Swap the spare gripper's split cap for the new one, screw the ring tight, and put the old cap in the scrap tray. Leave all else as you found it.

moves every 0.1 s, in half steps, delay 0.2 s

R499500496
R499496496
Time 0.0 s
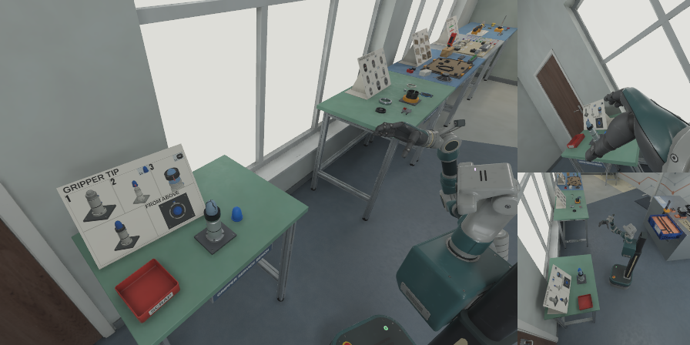C539 R609621444420518442440460570096t515488623i521606624m504606625r487607622l472604602e703694453

R499490498e502492499
R499480498e501482497
R499472496e501474497
R496464495e499466498
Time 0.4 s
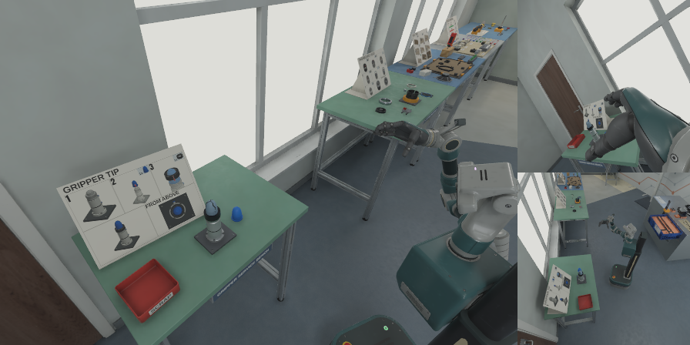C539 R609619445420518442440460570096t515488623i521606624m504606625r487607622l472604602e703692453

R497456497e500458500
R499448498e499452503
R499450498e499456503
R499456496e500460500
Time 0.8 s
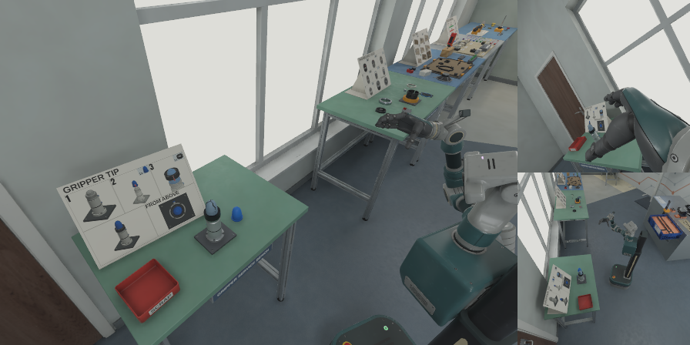C539 R609609445420518442440460570096t515488623i521606624m504606625r487607622l472604602e703683453

R499456496e500460500
R499460496e502462499
R497466497e501468497
R497464497e501466497
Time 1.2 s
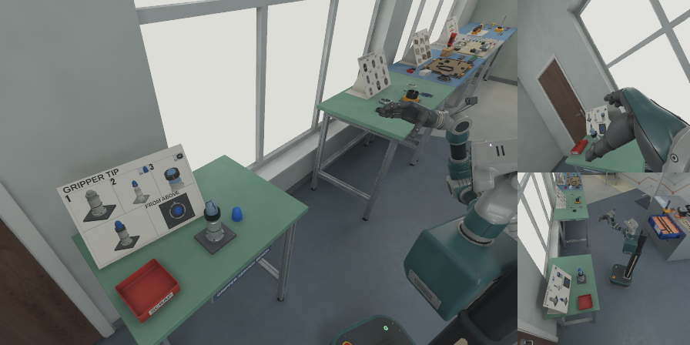C539 R609601445420518442440460570096t515488623i521606624m504606625r487607622l472604602e703676454

R499456496e500460500
R499458496e500460500
R499460496e502464499
R499466496e501468497
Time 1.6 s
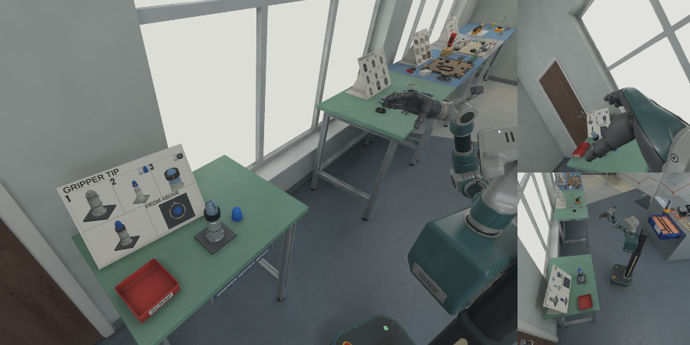C539 R609593445420518442440460570096t515488623i521606624m504606625r487607622l472604602e703668454

R499464496e501468497
R499460496e501462497
R499456496e502458499
R499462496e501464497
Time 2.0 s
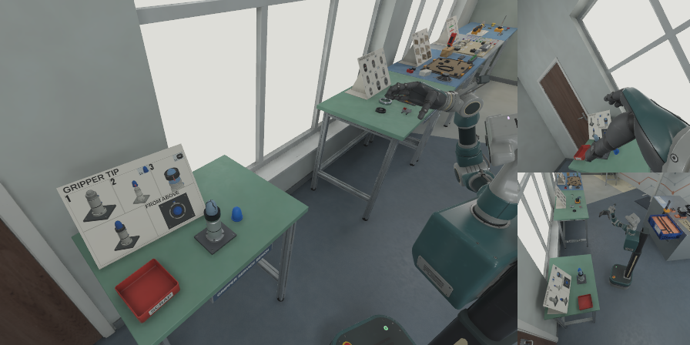C539 R609584445420518442440460570096t515488623i521606624m504606625r487607622l472604602e703657454

R497458497e500462500
R497458497e500462500
R499460496e502464499
R499464496e501468497
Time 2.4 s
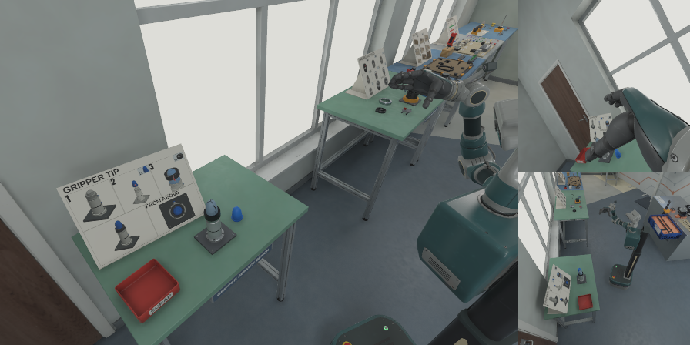C539 R609575445420518442440460570096t515488623i521606624m504606625r487607622l472604602e703648454

R499462496e501464497
R499460496e501462497
R499456496e502460499
R497458497e502462499
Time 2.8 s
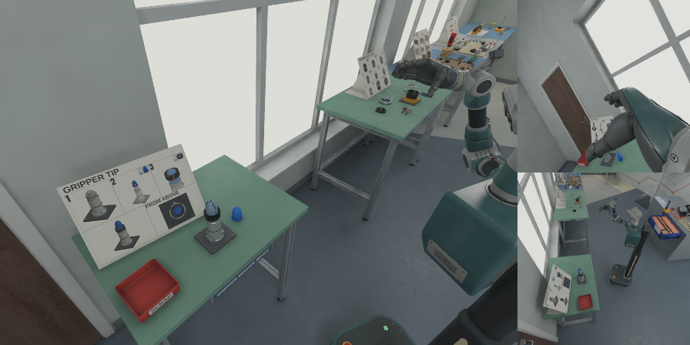C539 R609567445420518442440460570096t515488623i521606624m504606625r487607622l472604602e703640454

R497462497e501464497
R499466496e505468494
R499474496e505476494
R499484496e505486496
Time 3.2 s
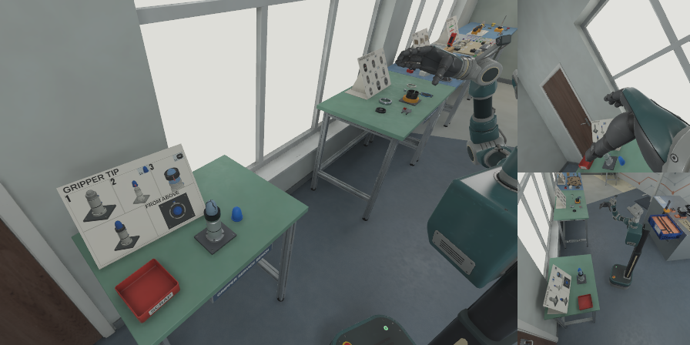C539 R609558445420518442440460570096t515488623i521606624m504606625r487607622l472604602e703632453

Re501496497
hold
hold
hold
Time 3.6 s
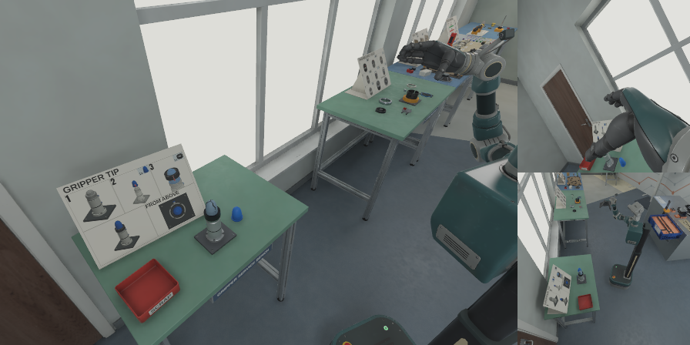C539 R609556445420518442440460570096t515488623i521606624m504606625r487607622l472604602e704630453

B501501503
B504505511
B508511523
B512517535
B515522546
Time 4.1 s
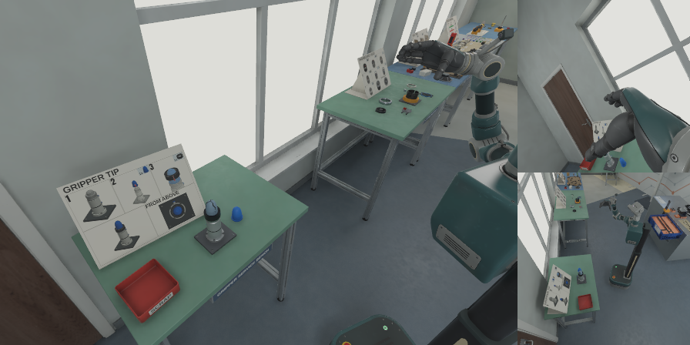C539 R607556444422518441439460568096t515488623i521606624m504606625r487607622l472604602e697630455

B518527555
B520531563
B522534570
B523536575
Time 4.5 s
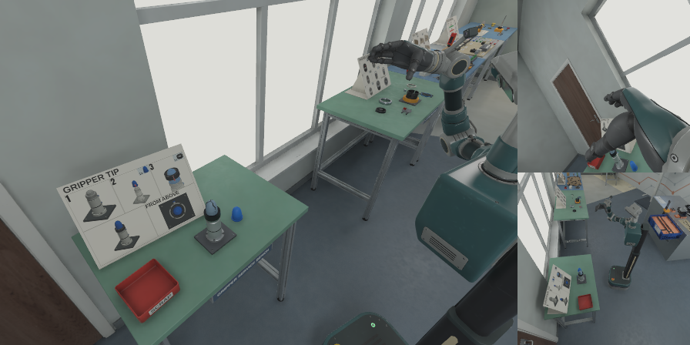C539 R584556442429518431431460561096t515488623i521606624m504606625r487607622l472604602e676630463

B523537578
B524538578
B524537577
B523536574
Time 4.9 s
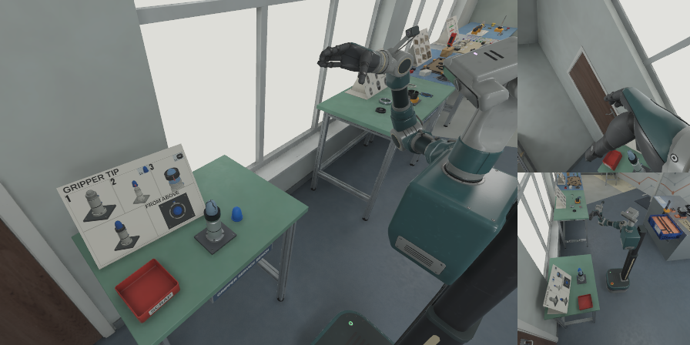C539 R547556430446518418419460544096t515488623i521606624m504606625r487607622l472604602e632630471

B521534569
B519530562
B517525554
B514521545
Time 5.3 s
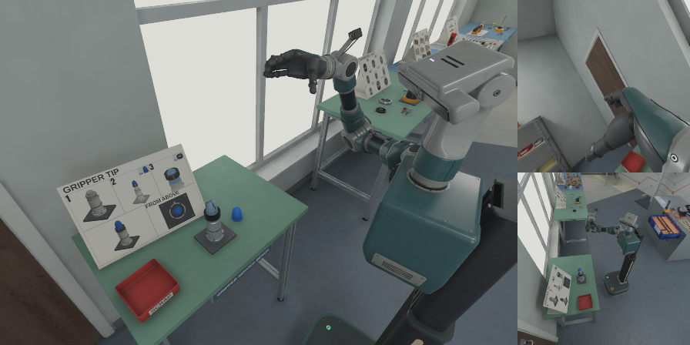C539 R513556409466518408412460525096t515488623i521606624m504606625r487607622l472604602e587630468

B511516533
B507510522
B503504510
hold
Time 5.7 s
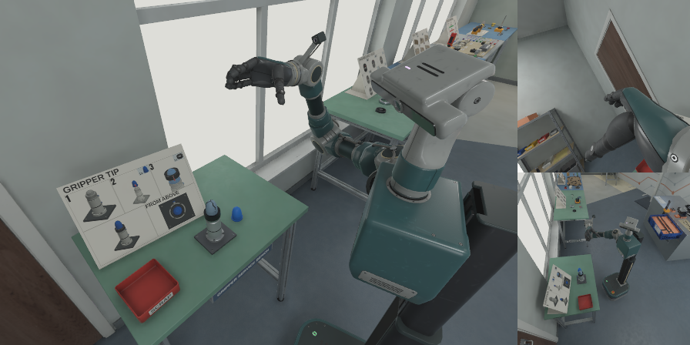C539 R495556393479518404409460512096t515488623i521606624m504606625r487607622l472604602e560630462

hold
hold
hold
hold
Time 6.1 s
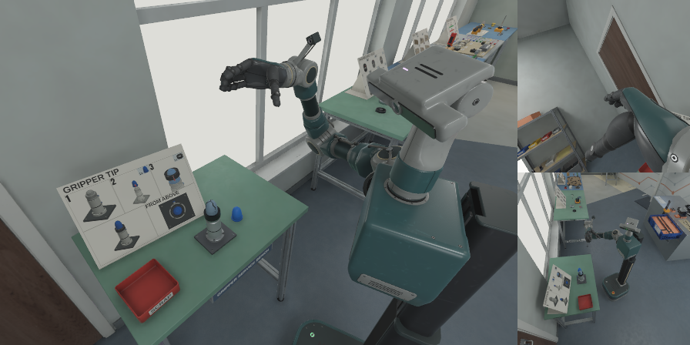C539 R493556391481518404409460511096t515488623i521606624m504606625r487607622l472604602e557630461

hold
hold
hold
hold
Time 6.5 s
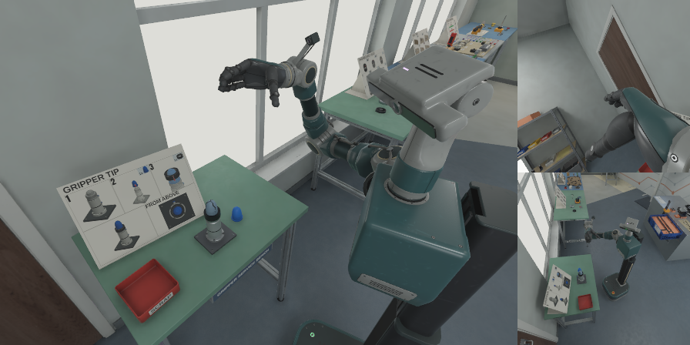C539 R493556391481518404409460511096t515488623i521606624m504606625r487607622l472604602e556630461

Ri501500500m501500500r500484501l500495502
Ri502500500r500456492l502471507
Ri502500500m502500500r502439465l506443491
Rr503455448l507443463
Rl504470455
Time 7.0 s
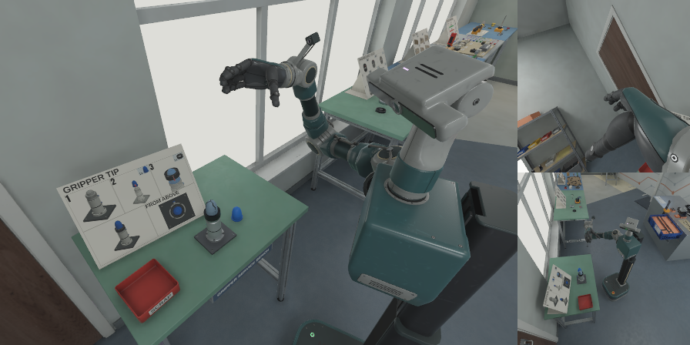C539 R493556391481518404409460511096t515488623i522605624m505606625r487584622l472593607e556630461

Rl500494469
Rl500500491
R501500496t500501500i500495501m500498500r500501496l501500496
R493520498509510489500t500507501i500492501m500493500
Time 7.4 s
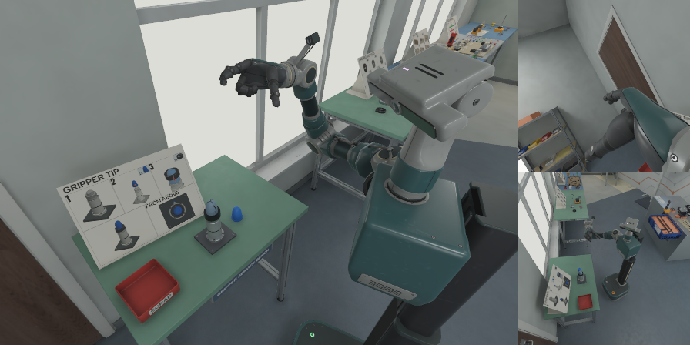C539 R493556391481518404409460511096t515488623i523606624m506606625r490540570l478539564e556630461

R484546501520520477500t500511501i500493501m500488500l500501498
R475564508528526470500t500508501i501495500m500490500r500500499
R468574512530530468500t500505500i501496500m500495500
R464582518531532465500t500505501l500500499
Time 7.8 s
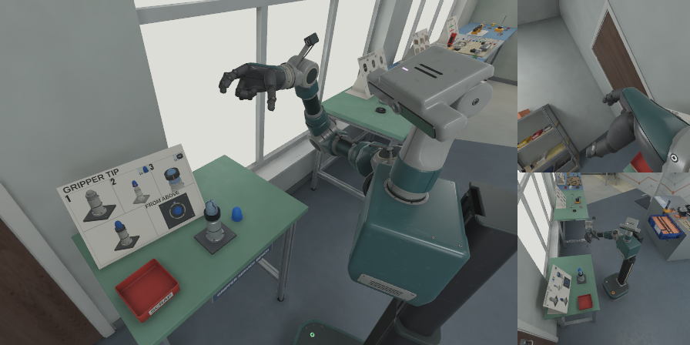C539 R490563392474530408406469516085t515497624i523597626m506597625r490540567l479539560e561625464

R460590519533532465500t500501500m500499500l501500500
R458596521535532464500
R457598522535530466500t500499500
R455600523534530468500
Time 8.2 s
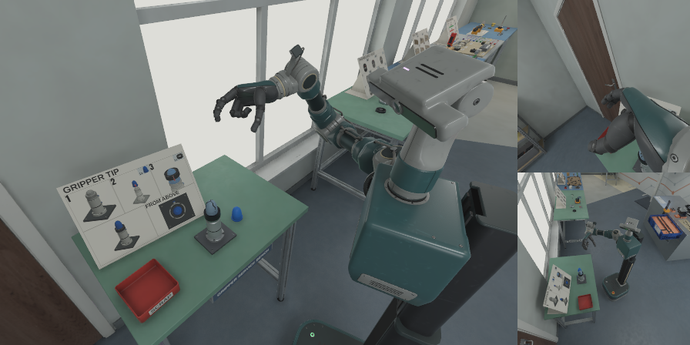C539 R481583397466557425406488533078t515501625i524594626m506594625r490540566l479539560e563617466

R455604523534530468500
R455604523532532469500
R455604523532532469500
R457602522532530469500
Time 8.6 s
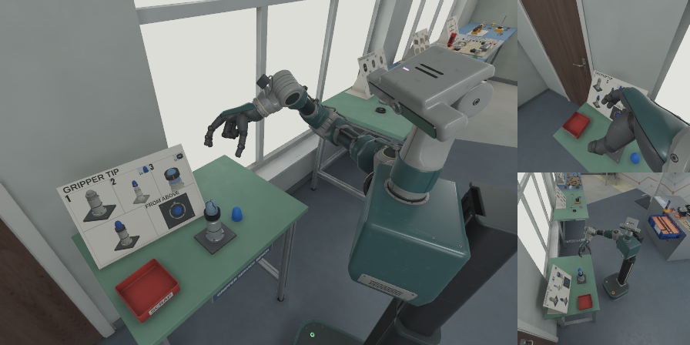C539 R473604403469579447413499549078t515500625i524594626m506593625r490540566l479539560e557616464

R457598522531528471500
R458592519531528471500
R461586516530528470500
R464578513529528472500e437492459
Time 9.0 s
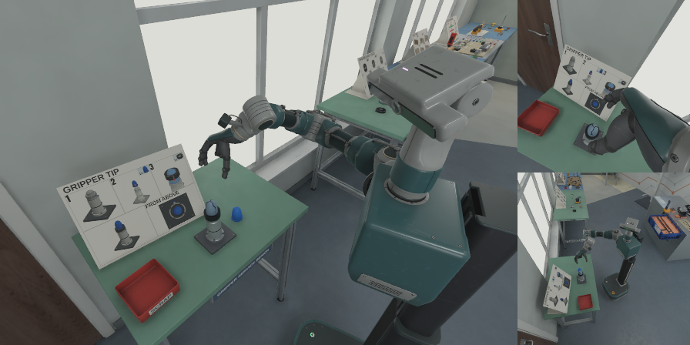C539 R464627410479594473426503567078t515500625i524594626m506593625r490540566l479539560e546616459

R468570510528526475500e441478460
R479544507520518483500e463478474
Re484488488
hold
